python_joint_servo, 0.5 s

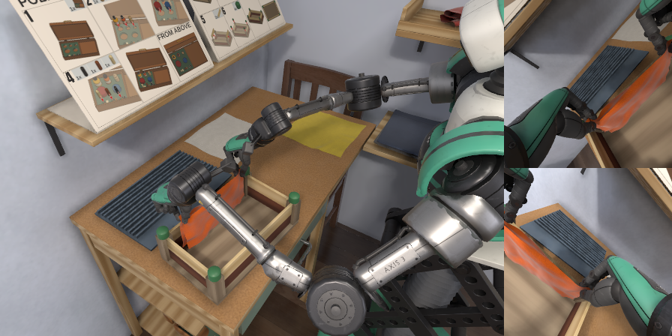R joints 73 2 -74 77 30 -87 70, 551 100 946, -1 -1 -100, 100 -5 -1, 0, tips 15 36 126, 24 48 125, 6 48 126, -10 41 61, -21 40 55. L joints 40 39 -15 87 52 -76 -12, 592 309 948, 0 1 -100, -92 39 0, 0, tips 15 -35 126, 24 -49 125, 7 -50 127, -10 -41 61, -21 -40 55. Torso joints 287. Base. Camera 177 732 1585, 35 -67 -65, -89 -46 0
right.servo_j([1.269, 0.042, -1.289, 1.343, 0.530, -1.519, 1.227])
right.gripper.move(0.000)
right.move_thumb(0.015, 0.036, 0.126)
right.move_index(0.024, 0.048, 0.125)
right.move_middle(0.006, 0.048, 0.126)
right.move_ring(-0.010, 0.041, 0.061)
right.move_little(-0.021, 0.040, 0.055)
left.servo_j([0.704, 0.680, -0.269, 1.512, 0.906, -1.335, -0.205])
left.gripper.move(0.000)
left.move_thumb(0.015, -0.035, 0.126)
left.move_index(0.024, -0.049, 0.125)
left.move_middle(0.007, -0.050, 0.127)
left.move_ring(-0.010, -0.041, 0.061)
left.move_little(-0.021, -0.040, 0.055)
torso.move(0.287)
base.move(0.000, 0.000, 0.000)

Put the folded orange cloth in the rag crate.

right.servo_j([1.250, 0.051, -1.331, 1.361, 0.519, -1.499, 1.268])
right.move_thumb(0.016, 0.046, 0.123)
right.move_index(0.023, 0.045, 0.124)
right.move_middle(0.006, 0.044, 0.124)
left.servo_j([0.639, 0.692, -0.255, 1.538, 0.907, -1.296, -0.209])
left.move_thumb(0.015, -0.043, 0.123)
left.move_index(0.023, -0.047, 0.125)
left.move_middle(0.006, -0.044, 0.124)
left.move_ring(-0.010, -0.040, 0.062)
left.move_little(-0.021, -0.040, 0.056)
torso.move(0.285)
